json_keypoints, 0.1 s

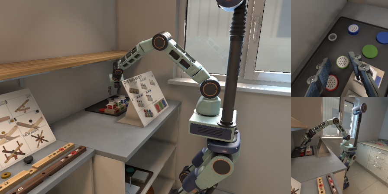R 726 -138 114, 44 -51 -74, -75 -66 0, 46. Base. Camera -112 1197 534, 38 -88 -28, -92 -40 1
{"arm": {"points": [672.7, -76.7, 202.1, 750.9, -116.3, 113.7, 700.9, -160.0, 114.0]}, "base": [0.0, 0.0, 0.000]}

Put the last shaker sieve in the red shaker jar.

{"arm": {"points": [702.6, -122.6, 182.9, 786.8, -146.0, 92.8, 739.3, -201.9, 92.8]}, "base": [-0.1, 0.1, 0.000]}
